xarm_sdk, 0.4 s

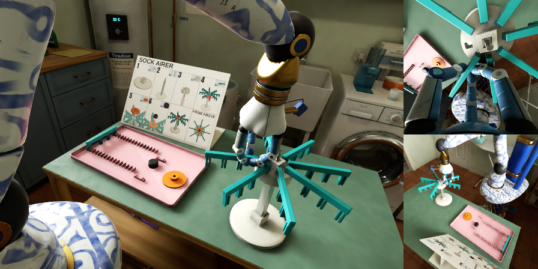R 490 -114 214, 4 9 -100, -76 -64 -9, 6, tips 0 -17 146, 7 5 145, -5 5 146. Camera 128 -316 514, 61 60 -53, 73 -68 8
arm.set_servo_cartesian([489.9, -113.7, 214.3, -175.1, 2.5, -49.5])
arm.set_gripper_position(33)
arm.move_thumb(0.0, -16.7, 146.3)
arm.move_index(7.3, 5.0, 144.5)
arm.move_middle(-4.5, 5.1, 146.3)

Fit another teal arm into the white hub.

arm.set_servo_cartesian([490.0, -113.5, 216.6, -175.1, 2.5, -49.5])
arm.set_gripper_position(68)
arm.move_thumb(0.0, -20.3, 145.8)
arm.move_index(10.3, 6.7, 143.7)
arm.move_middle(-7.6, 6.7, 145.6)
